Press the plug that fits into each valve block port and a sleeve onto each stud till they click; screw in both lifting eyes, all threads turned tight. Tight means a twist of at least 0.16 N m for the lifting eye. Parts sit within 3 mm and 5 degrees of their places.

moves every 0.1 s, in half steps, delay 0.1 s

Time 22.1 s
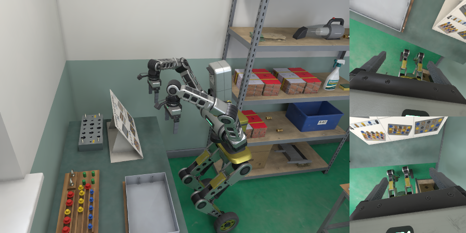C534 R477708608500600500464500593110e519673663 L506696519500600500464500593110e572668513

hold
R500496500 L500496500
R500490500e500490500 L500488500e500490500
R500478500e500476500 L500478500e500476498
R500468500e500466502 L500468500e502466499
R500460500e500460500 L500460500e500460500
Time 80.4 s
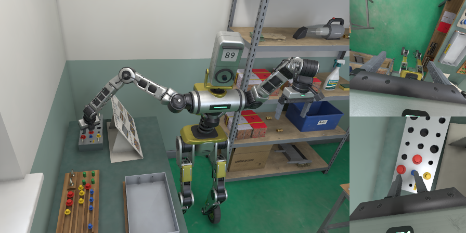C534 R381752570473590534579500562032e446653569 L627645476500600500402500479110e643617541

R505500386500468500500
R505502388500468500500
R503504387500468500500
R503506386500468500500
R503508386500470500500
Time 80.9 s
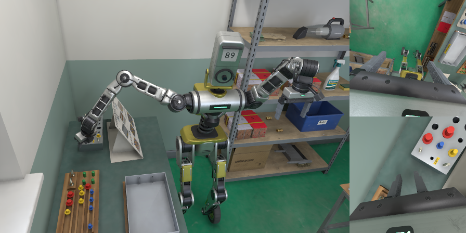C534 R382752536463590524554500584032e443653559 L627645476500600500402500479110e643617541

R505510388500470500500
R505510388498468500500
R505512386498468500500
R505514386500468500500
R505514386500468500500
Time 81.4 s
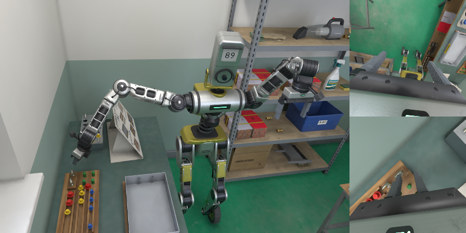C534 R384754504458590512527500596032e440662548 L627645476500600500402500479110e643617541

R505516388500468500500
R505516388500468502500
R505518386498468501500
R507520388498468500500
R506522401500472500500
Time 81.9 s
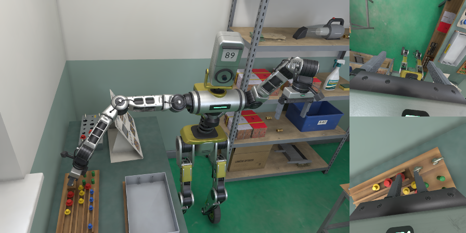C534 R385759473457590499497500600032e440679534 L627645476500600500402500479110e643617541

R504520417500476502500
R503520439498482501500
R502518459500488502500
R501514480500494502500
R499510494
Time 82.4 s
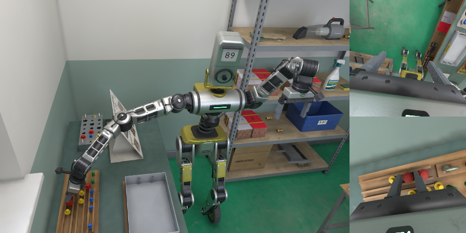C534 R387765456457590492480499598032e446693520 L627645476500600500402500479110e643617541

hold
R500502500
hold
hold
R502510500
R503520503
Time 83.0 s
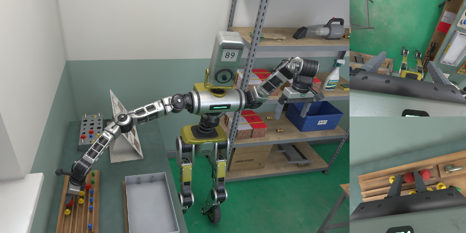C534 R386766455457590491479500598032e446694519 L627645476500600500402500479110e643617541

R504524501
R500520500
R500512500
R500504500
hold
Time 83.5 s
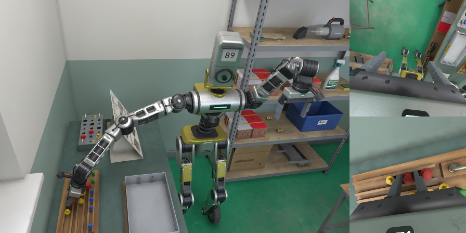C534 R387771456457590491479500598032e447697517 L627645476500600500402500479110e643617541

hold
R500500500500500500468
hold
hold
hold
R500490500
